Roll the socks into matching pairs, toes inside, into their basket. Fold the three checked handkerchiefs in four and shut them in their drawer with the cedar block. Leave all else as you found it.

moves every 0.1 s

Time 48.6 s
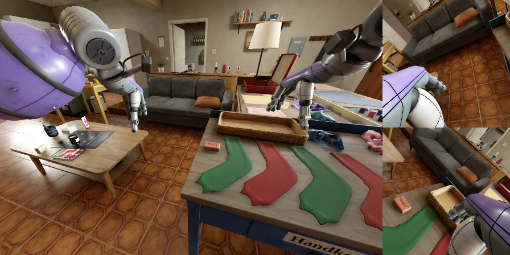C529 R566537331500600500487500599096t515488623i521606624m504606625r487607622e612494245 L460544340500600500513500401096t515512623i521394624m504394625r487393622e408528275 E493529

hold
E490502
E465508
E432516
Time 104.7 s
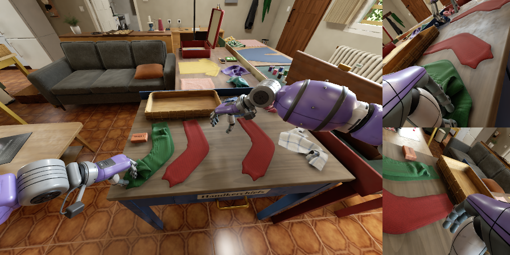C545 R533599348500600500423500564053t515513624i521580625m504581625r487580622e604544281 L446614298505600507440509420012t515470625i521444626m504442626r488438621e376544228 E495545

Lt500494500i500508499m500506500r500504500
Lt500493499i500508498m500506499r500504500
Lt500493499m500506499r500504500
Lt500494500m500506500r500504500
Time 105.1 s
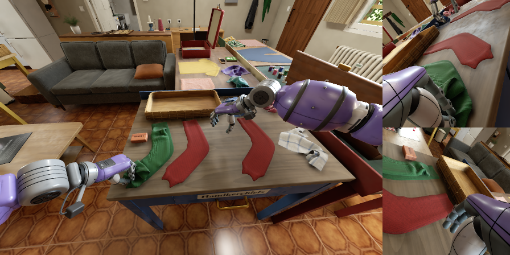C545 R533599348500600500423500564053t515513624i521580625m504581625r487580622e604544281 L446614298505600507440509420000t515465625i522451625m504449625r488443621e376544228 E495545

Lt500494500m500505500r500504500
Lt500493500m500504500r500504500
Lt500491499r500504500
Lt500490499r500504500
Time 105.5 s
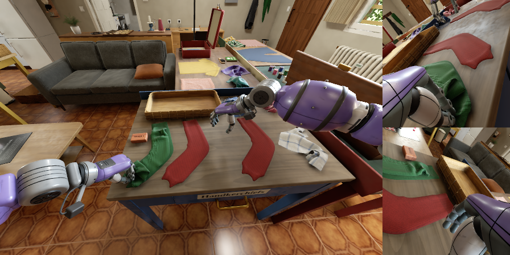C545 R533599348500600500423500564053t515513624i521580625m504581625r487580622e604544281 L446614298505600507440509420000t515461626i521452625m504452626r488448621e376544228 E495545

Li499499500r500505500
Lt501489496i499503499m501504498r500505500
Lt502481493i499509496m501506497
Lt502478491i499512495m501507496
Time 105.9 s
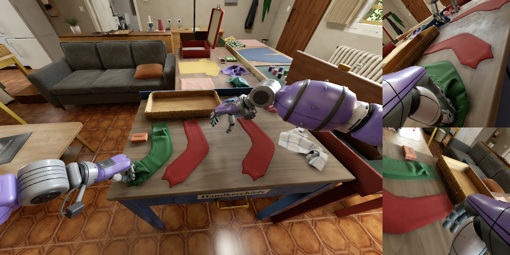C545 R533599348500600500423500564053t515513624i521580625m504581625r487580622e604544281 L446614298505600507440509420000t514457625i521450626m504453625r488453621e376544228 E495545

hold
hold
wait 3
L501497501496500503500
L502493502492500506500
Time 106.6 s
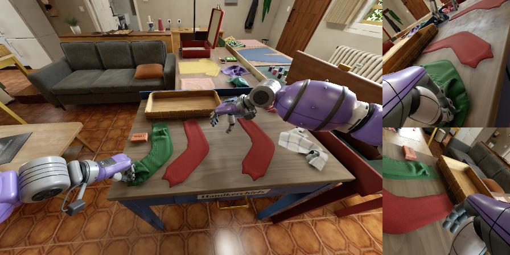C545 R533599348500600500423500564053t515513624i521580625m504581625r487580622e604544281 L446613298502600503440504420000t515455624i523450626m505454625r488454621e377544229 E495545

L503491502491500507500t502482493
L503491502491500507500
L504492504489500508500
L504494506488500509500
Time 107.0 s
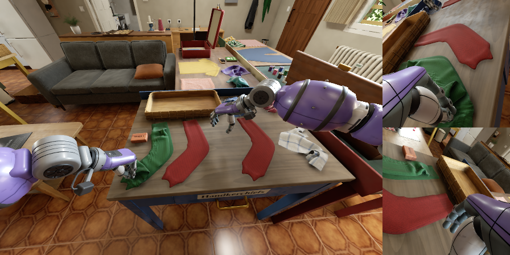C545 R533599348500600500423500564053t515513624i521580625m504581625r487580622e604544281 L447610299493599490440488421000t515455624i523450626m505454625r488454621e379546237 E495545

L505495506488500509500
L505495506488500509500t500501500i498500500m499496500r500496500
L504495506488500510500t500502500
L504495506488500509500
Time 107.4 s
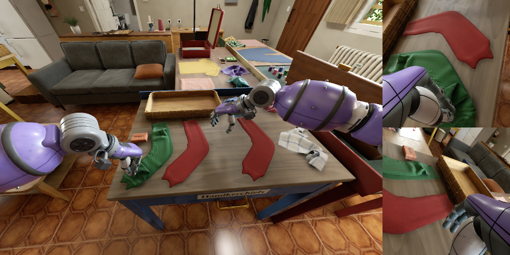C545 R533599348500600500423500564053t515513624i521580625m504581625r487580622e604544281 L448608301480594472444465425000t515456625i522448626m504452625r488451621e384549251 E495545

L503497504493500506500t501498499i499503499m500499500
Lt501497499
hold
hold
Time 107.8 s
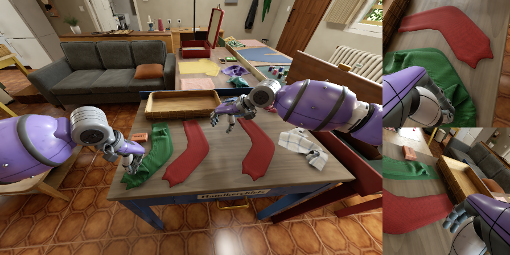C545 R533599347500600500423500564053t515513624i521580625m504581625r487580622e604544281 L448607301475591467446458427000t514457625i521449626m504450625r488450621e387549256 E495545

hold
hold
hold
Li500502499
hold
hold
Lt501497499
hold
hold
hold
Lt501497499
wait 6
Lt500497498
hold
hold
L500499500502500498500
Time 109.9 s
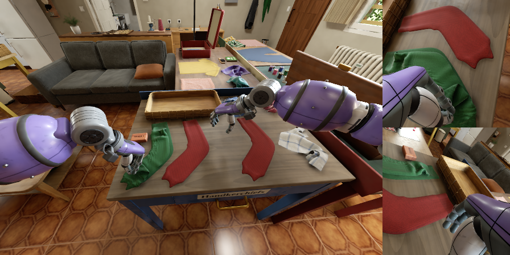C545 R533599348500600500423500564053t515513624i521580625m504581625r487580622e604544281 L448607301475591467446458427000t514457624i521449626m504450625r488450621e387549256 E495545

L500498500504500497500t501502500i500497501m500495501r499495501
L501498501505500496500t500518502i501483502m499483502r499483502
L501498501505500496500t500532501i501467502m499470502r500472501
L500498501505500496500t500532500i500471500m500471500r500471499
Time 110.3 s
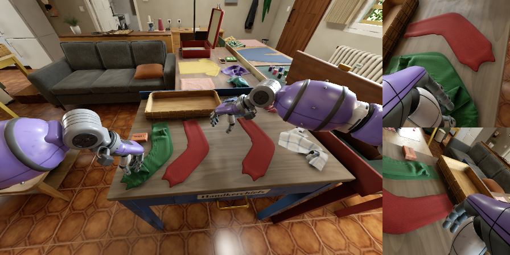C545 R533599348500600500423500564053t515513624i521580625m504581625r487580622e604544281 L449606302480594473444466425023t514472625i522433628m503435627r487434623e385549252 E495545

L501498500505500496500t500520499i499481498r501481498
L501498500505500496500t501508499m501491499r500490499
L500499501505500496500m501497499
L500499501505500496500
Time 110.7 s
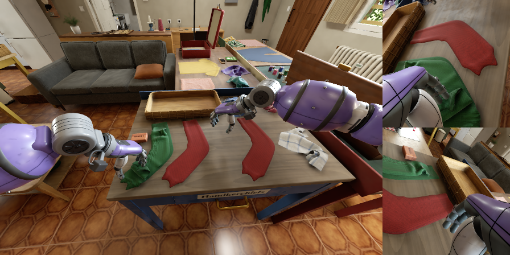C545 R533599348500600500423500564053t515513624i521580625m504581625r487580622e604544281 L449605302485597480442475422061t515492624i521415626m504415626r487415622e383548248 E495545

L500498501506500496500i500500499
L500498501506500496500
L501499500505500496500
L500502500506500495500
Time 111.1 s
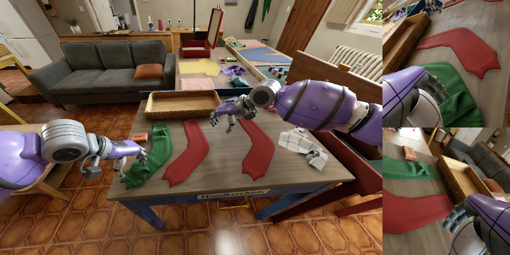C545 R533599348500600500423500564053t515513624i521580625m504581625r487580622e604544281 L450605303490599487441484421062t515492624i521415625m504415625r487414622e381548244 E495545

L500505500506500495500
L500506499506500495500
L500506499507500495500
L499506499507500495500
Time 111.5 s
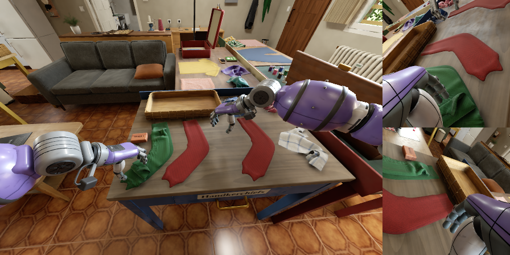C545 R533599347500600500423500564053t515513624i521580625m504581625r487580622e604544281 L450607303498600498440497420062t515492624i521415625m504415625r487414622e379547238 E495545

L499506499506500495500
L499506500504500497500
L500506500
L500507500
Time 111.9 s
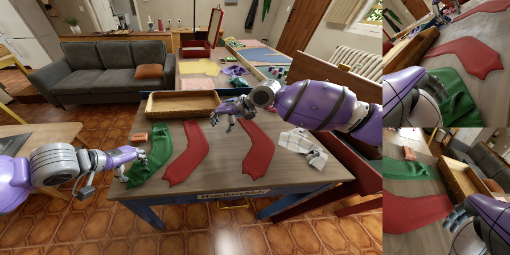C545 R533599348500600500423500564053t515513624i521580625m504581625r487580622e604544281 L450609303503600504440505420062t515492624i521415625m504415625r487414622e378547235 E495545

L500507500
L500507500
L500507500
L501506500
